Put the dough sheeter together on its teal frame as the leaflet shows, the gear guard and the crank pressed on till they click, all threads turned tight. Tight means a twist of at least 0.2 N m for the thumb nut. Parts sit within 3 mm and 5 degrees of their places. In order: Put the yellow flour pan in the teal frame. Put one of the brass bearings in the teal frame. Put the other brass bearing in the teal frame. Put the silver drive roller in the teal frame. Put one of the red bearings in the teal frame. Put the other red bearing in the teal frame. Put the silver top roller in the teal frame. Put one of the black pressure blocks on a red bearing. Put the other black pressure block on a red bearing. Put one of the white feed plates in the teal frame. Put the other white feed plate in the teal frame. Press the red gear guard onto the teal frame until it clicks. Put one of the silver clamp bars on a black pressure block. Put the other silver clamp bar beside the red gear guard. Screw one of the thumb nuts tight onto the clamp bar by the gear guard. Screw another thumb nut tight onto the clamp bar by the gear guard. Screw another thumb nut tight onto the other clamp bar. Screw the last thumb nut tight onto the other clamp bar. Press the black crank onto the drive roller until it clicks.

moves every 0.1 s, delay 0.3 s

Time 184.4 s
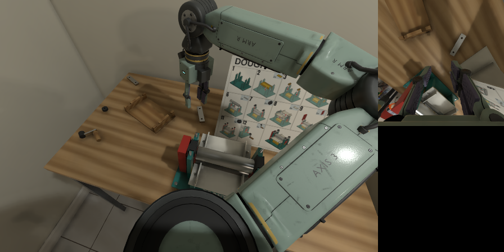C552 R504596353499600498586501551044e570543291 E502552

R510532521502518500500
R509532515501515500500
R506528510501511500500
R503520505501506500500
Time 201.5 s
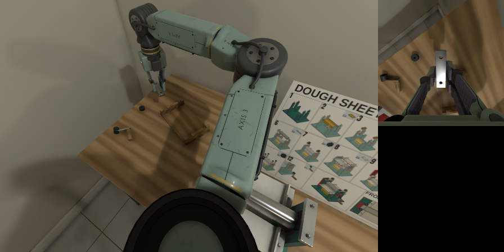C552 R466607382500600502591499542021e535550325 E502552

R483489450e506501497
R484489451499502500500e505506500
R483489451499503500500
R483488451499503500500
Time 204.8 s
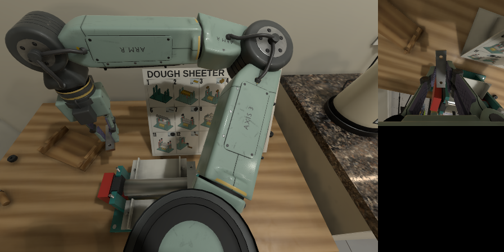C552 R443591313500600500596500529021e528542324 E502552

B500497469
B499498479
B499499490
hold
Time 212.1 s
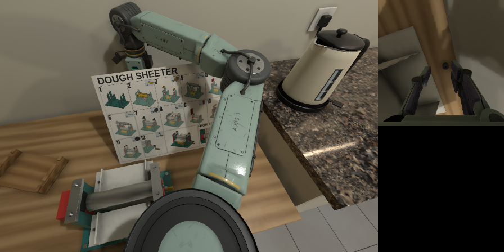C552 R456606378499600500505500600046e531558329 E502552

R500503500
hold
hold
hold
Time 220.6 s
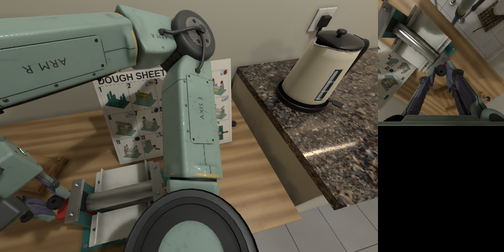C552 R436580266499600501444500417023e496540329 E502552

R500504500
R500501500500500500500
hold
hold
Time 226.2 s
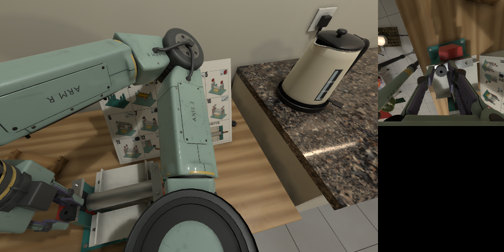C552 R436588264500600500490500599029e492548332 E502552

R500500500500446500500e502499500
R500500500500444500500e501498499
R500500500500445500500e499501500
R500500500500446500500e498504501
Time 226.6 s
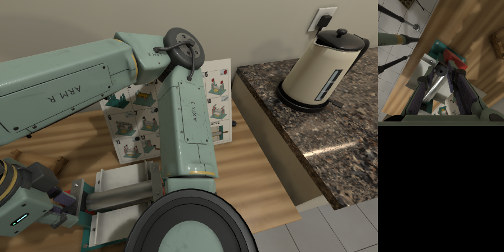C552 R437588264499600500420500560029e492548332 E502552

R500500500500446500500e499502500
R500500500501445499500e499497499
R500500500501445499500e499498500
R500500500500446500500e502499500
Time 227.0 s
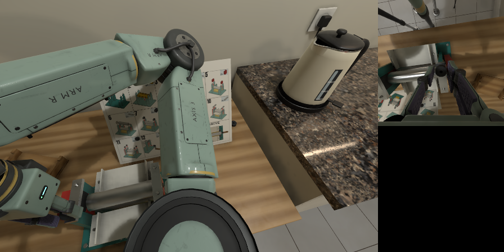C552 R437588264499600499402499481029e492549333 E502552

R500500501500446500500e500501500
R500500501500445500500e500500499
R499500500500445499500e499500500
R500500500500449499489e501497499
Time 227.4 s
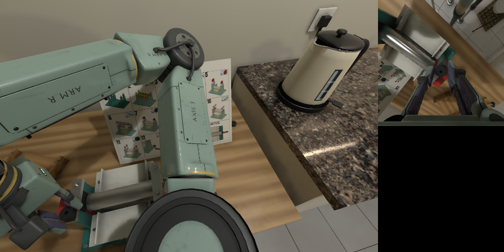C552 R437588264499600500448499415029e492548332 E502552

R500500500500468500500e502497499
R500500500500491500500
R500500500500519500500
R500500500500541500500
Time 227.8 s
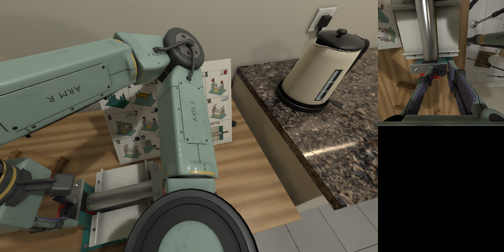C552 R437588264500600500522500403028e492548332 E502552

R500500500500549501500e517477491
R500500500500551501500e511486494
R500500500500551500500e505493497
R500500500500552500500e501498499
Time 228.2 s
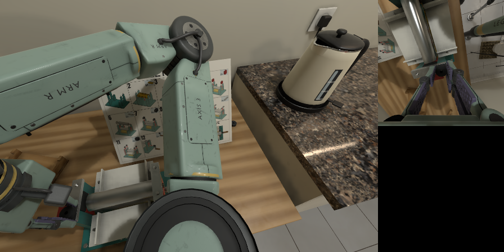C552 R437588264500600500486500401024e496542331 E502552

R500500500500550501500e498504502
R500500500500550501500e498504502
R500500500500550500500e501498499
R500500500500552500500e501498499
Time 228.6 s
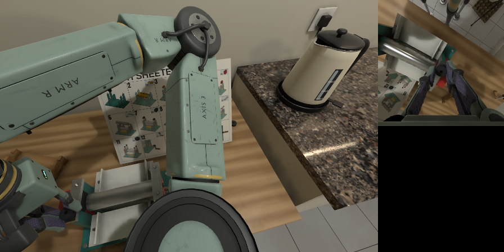C552 R437588264499600500420499440023e499538329 E502552

R500500500500552501500e500501500
R499500500500550501500e499502501
R499500500500551501500e500500500
R499500500500551501500e503497499
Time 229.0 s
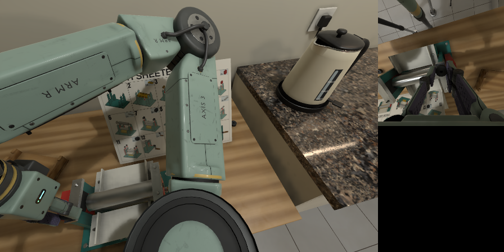C552 R437588264500600500401500513023e499538329 E502552

R499500500500552501500e501500500
R500500500500552501500e500501500
R500500500500550501500e499501500
R500500500501551500500e500499500
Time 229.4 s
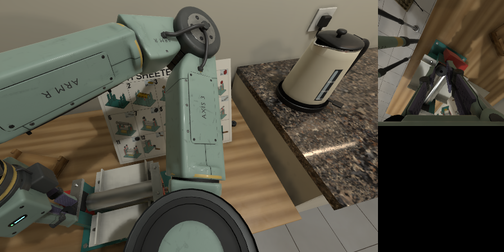C552 R437588264500600499439500579023e499538329 E502552

R500500500500551500500e498502500
R500500500500551500500e500500500
R500500500501551500500e501497500
R500500501500552500500e501499499
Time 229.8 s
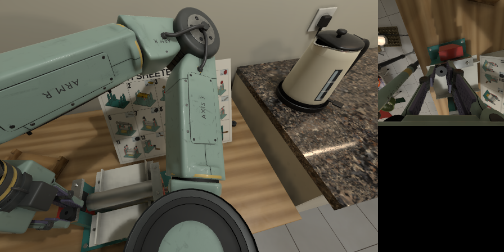C552 R437588264500600499511501599023e499538329 E502552

R500500501500551500500e501500500
R500500500501550500500e497501501
R500500500501551500500e499500501
R500500500500551500500e502497499
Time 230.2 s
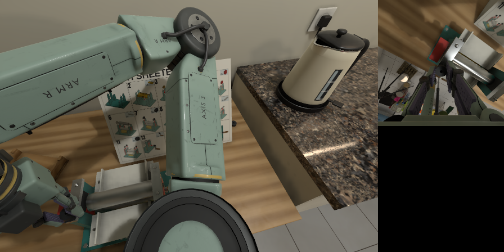C552 R436588264499600499578501563023e499538329 E502552

R500500500500551500500e511484493
R500500500500547500500
R501500500500529500500
hold
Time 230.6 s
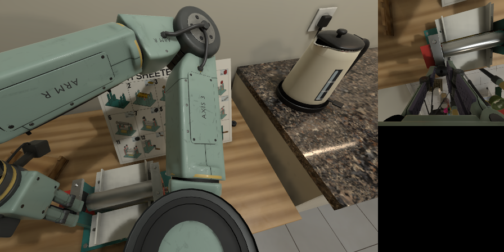C552 R436588264499600500600500490023e499538329 E502552

R500500500500501500500
hold
R500500500500500500510
R500500500500501500506
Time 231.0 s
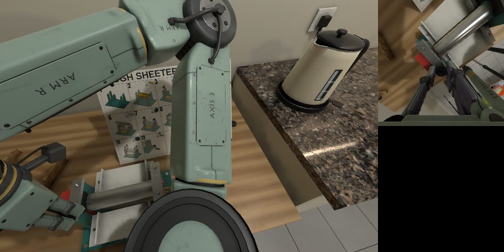C552 R436588264500600500590500456023e504530325 E502552

R500500500500498500500
R500500500500478500500e490517510
R500500500500456500500
R500501500500447500500e476537517
R500500500500446500500
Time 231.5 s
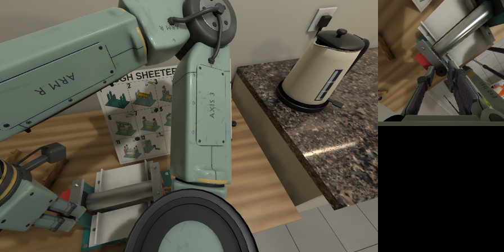C552 R436589264500600500590500456030e504530325 E502552

R500500499501446500500e480525508
R500500500501445500500e488514504
R500500500500446499500e497503501
R500500500500445499500e500500500
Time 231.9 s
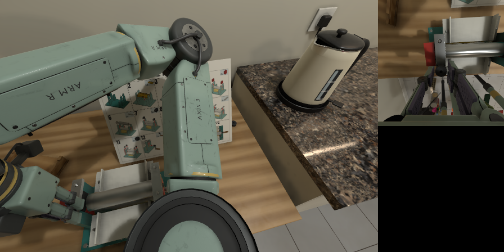C552 R437588264499600499596501528030e495545332 E502552

R500500500500445500500e501499499
R500500500500445500500e502497499
R501500500500446500500e501498499
R501500500500446500500e502498499
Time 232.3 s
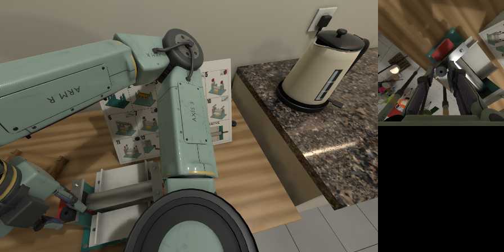C552 R436588264500600500544501590030e492548333 E502552

R500500500500445500500e499501500
R500500500500446500500e498504501
R500500500500445500500e499502500
R500500500500446499500e501497499
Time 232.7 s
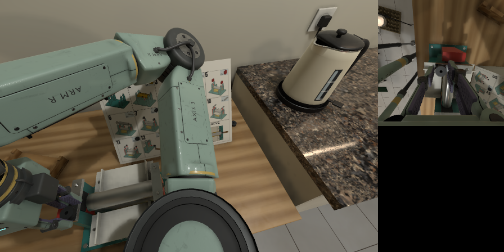C552 R437589264499600500462500593030e492548332 E502552

R500500500500445499500e500498499
R500500500500445500500e501498499
R500500500500445500500e499501501
R500500500500445500500e500500500
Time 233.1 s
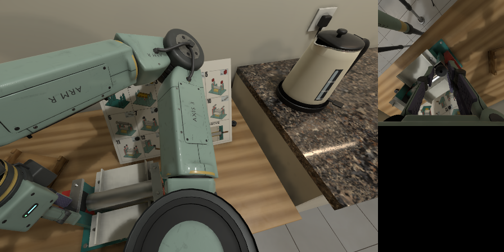C552 R437588264499600499406500535030e492548332 E502552

R500500500500445500500e500501500
R500500501500445500500e500500499
R500500500500445500500e502497499
R500500500501445500500e501498500
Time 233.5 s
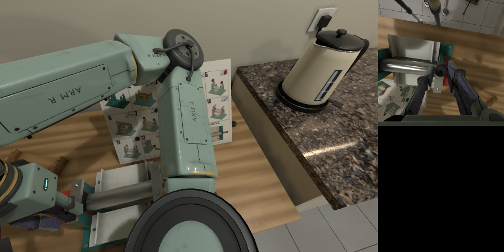C552 R437589264499600499411499454030e492548333 E502552

R500500500501446500500e497503501
R500500500500445499500e494506501
R499500500500445499500e487517504
R499500500500449500489
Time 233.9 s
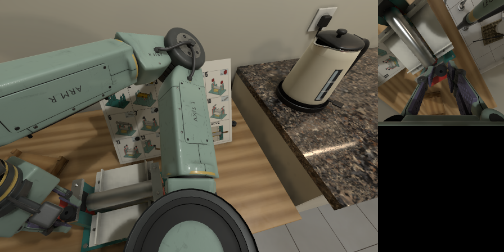C552 R437589264499600500475500403030e492548332 E502552

R500500500500467500500
R500500500500492500500
R500500500501521500500
R500500500500544500500e522469495
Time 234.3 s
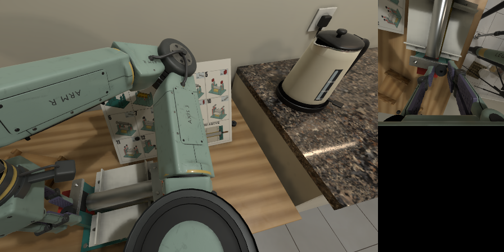C552 R436588264499600499553500415029e487556334 E502552

R500500500500554500500
R500500500500555500500
R500500500500555500500
R500500500500554500500e512483493
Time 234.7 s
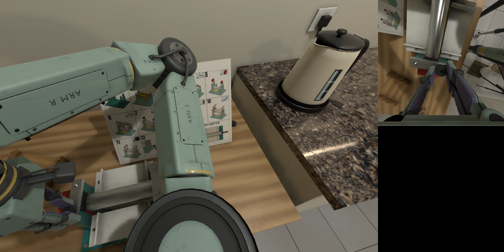C552 R436589264499600499532500405024e490551333 E502552

R500500500500554501500e503497498
R500500500500554501500e500500499
R500500499500554500500e498502501
R500500500500555500500e499501500
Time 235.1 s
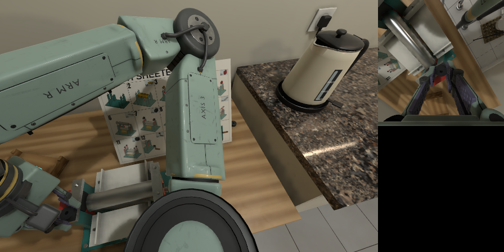C552 R436589264500600499451499413023e498539329 E502552

R500500500500556500500e499501500
R500500500500555501500e501498498
R500500500500555501500e501500500
R500500500500554501500e501499499
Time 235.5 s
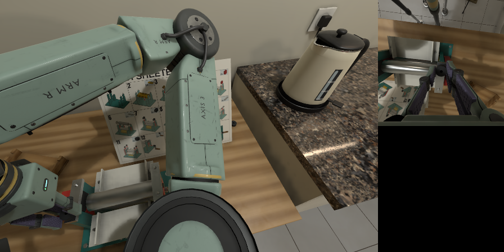C552 R437588264500600500403500477023e498539329 E502552

R499500500500555500500e500499500
R499500500500554500500e498501501
R499500500500555501500e499500499
R500500500500554501500e499501499
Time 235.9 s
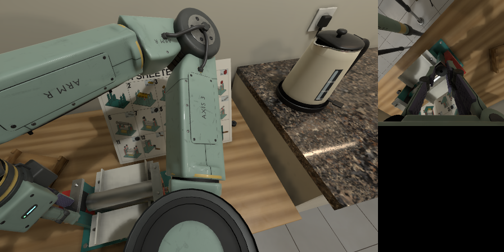C552 R437589264499600499418500557023e499538329 E502552

R500500500500555500500e501499499
R499500500500554500500e500498499
R499500500500554500500e500499500
R500500500501554500500e499500501
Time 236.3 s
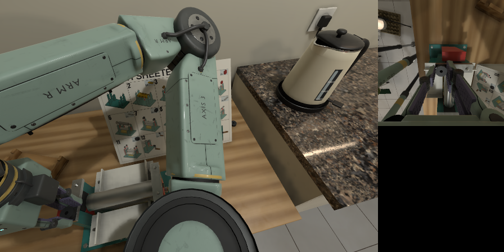C552 R437589264499600499487501599023e499539329 E502552

R500500500501555500500e498502501
R500500501500554500500e498504502
R500500501500554500500e500501501
R500500501500554500500e506491496
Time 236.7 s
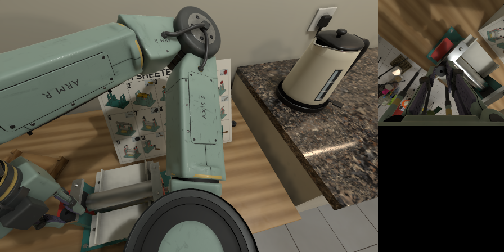C552 R437589264499600500565501576023e499538329 E502552

R500500500500555500500e513481491
R500500500501551500500e509485493
R500500500501532500500
hold
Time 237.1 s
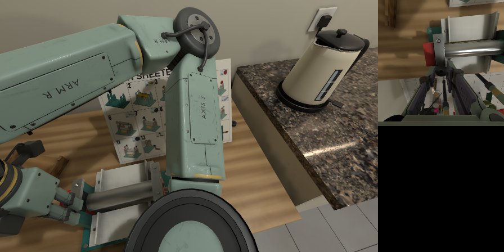C552 R436589264500600499600500503023e499538328 E502552

hold
R500500500500500500500
R500500500500500500510
R500500500500501500506
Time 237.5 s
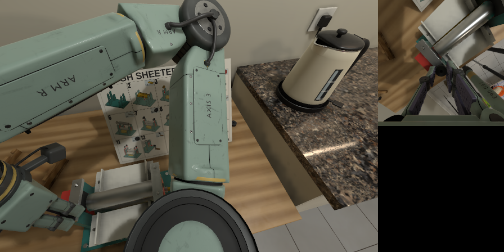C552 R436589264500600500590500456023e502533326 E502552

R500500500500498500500
R500500500500478500500e491517510
R500500500500456500500
R500501500500447500500e477536515
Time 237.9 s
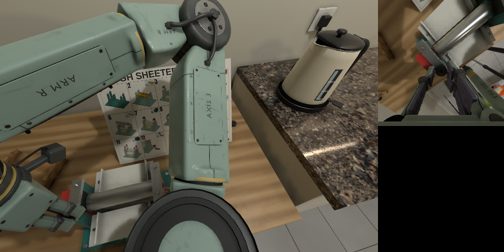C552 R436589264500600500590500455030e502532326 E502552

R500500500500445500500
R500500500500446500500e486519505
R500500500501446500500e496503501
R500500499501446500500e501496499
